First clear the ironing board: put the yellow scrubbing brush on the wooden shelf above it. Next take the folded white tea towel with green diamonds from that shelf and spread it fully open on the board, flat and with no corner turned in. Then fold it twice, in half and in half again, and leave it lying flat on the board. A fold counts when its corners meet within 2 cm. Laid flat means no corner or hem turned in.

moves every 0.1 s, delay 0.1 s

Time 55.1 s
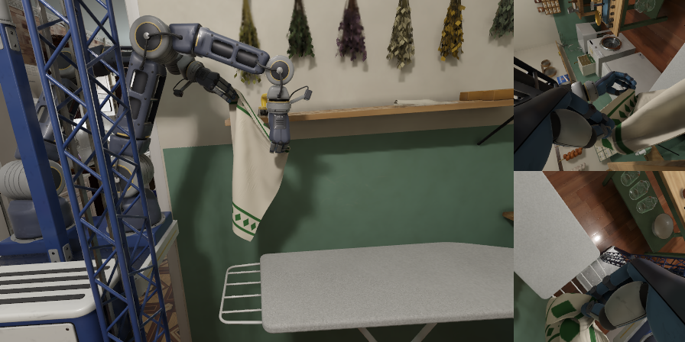C514 R512533447491575566499566425000t512527603i518537604m504534603r489539602e436457439 L476494473570564531462498592000t510462603i518460605m502456608r491452604e354463481

hold
hold
hold
hold
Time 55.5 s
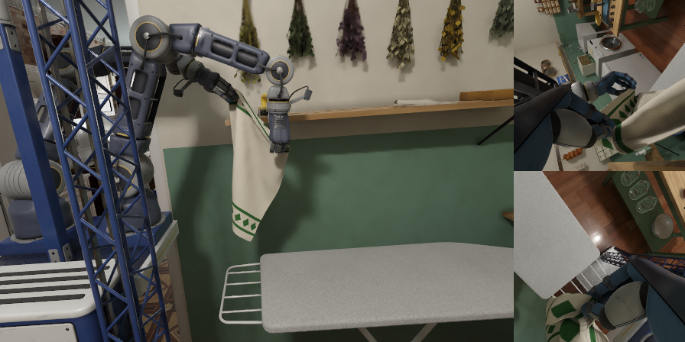C514 R512533447491575566499566425000t512527603i518537604m504534603r489539602e436457439 L476494473570564531462498592000t510462603i518460605m502456608r491452604e354463481

hold
hold
hold
hold
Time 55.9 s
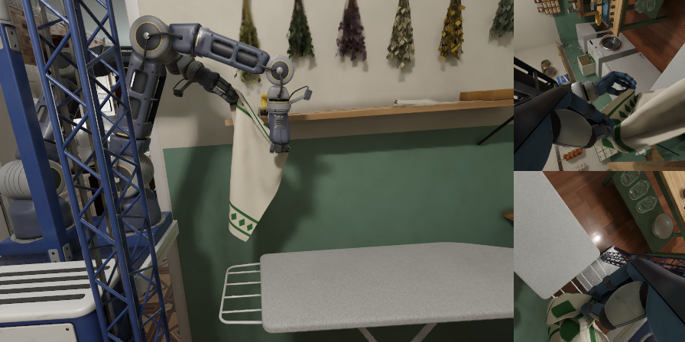C514 R512533447491575566499566425000t512527603i518537604m504534603r489539602e436457439 L476494473570564531462498592000t510462603i518460605m502456608r491452604e354463481

hold
hold
hold
hold
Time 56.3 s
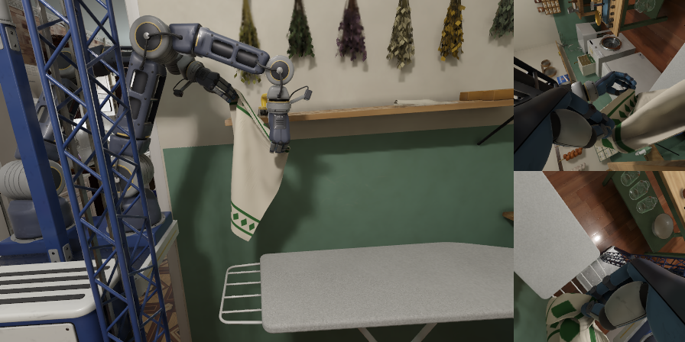C514 R512533447491575566499566425000t512527603i518537604m504534603r489539602e436457439 L476494473570564531462498592000t510462603i518460605m502456608r491452604e354463481

hold
hold
hold
hold
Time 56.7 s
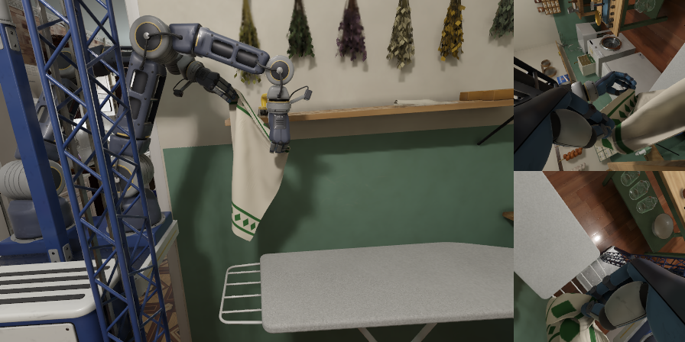C514 R512533447491575566499566425000t512527603i518537604m504534603r489539602e436457439 L476494473570564531462498592000t510462603i518460605m502456608r491452604e354463481

hold
hold
hold
hold
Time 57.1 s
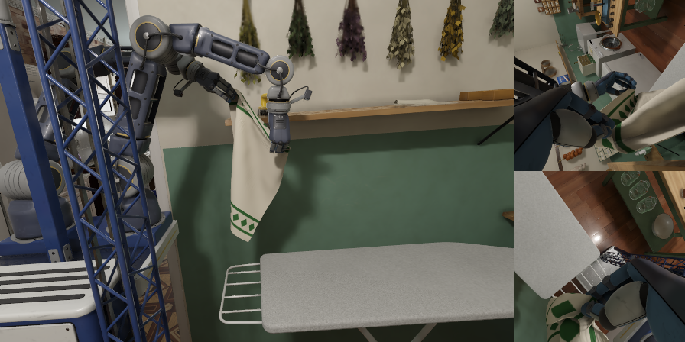C514 R512533447491575566499566425000t512527603i518537604m504534603r489539602e436457439 L476494473570564531462498592000t510462603i518460605m502456608r491452604e354463481

hold
hold
hold
hold
